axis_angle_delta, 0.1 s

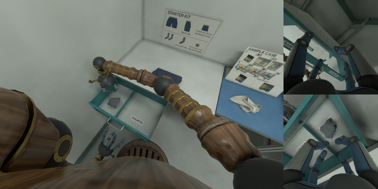R 552 366 858, 1 3 -100, 96 -27 0, 58, tips 0 -20 179, 33 0 179, 0 57 179, -33 0 179. L 234 286 585, 94 -34 -5, -5 2 -100, 57, tips 0 20 179, 86 0 188, 0 -56 179, -91 0 187. Base. Head 10 58. Camera 101 15 1584, 52 9 -85, 18 -98 0

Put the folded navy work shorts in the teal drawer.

right position: 0.0 -0.1 0.2; rotation: -0.12 0.12 0.99 0.3; gripper: 5.7; thumb: 0.0 0.0 0.0; index: 0.0 0.0 0.0; middle: 0.0 0.0 0.0; ring: 0.0 0.0 0.0
left position: 0.0 -0.1 0.4; rotation: 0.97 -0.20 -0.11 0.1; gripper: 5.7; thumb: 0.0 0.0 0.0; index: -1.9 0.0 0.1; middle: 0.0 -0.1 0.0; ring: 1.9 0.0 0.2
base: 0.0 0.0 0.0
head: -0.2 0.0
